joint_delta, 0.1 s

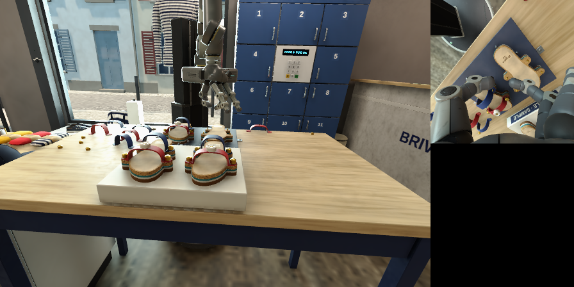R joints 44 18 5 139 -8 25 -38, 334 -224 122, 2 0 -100, 99 -11 2, 27, tips 0 -26 158, 30 125 157, 0 24 161, -30 125 157. Torso joints 852. Base. Camera 932 -823 284, -65 67 -36, 71 70 3

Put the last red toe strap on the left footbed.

R385512469498516486679501t500500500i500500500m500500500 B500500500
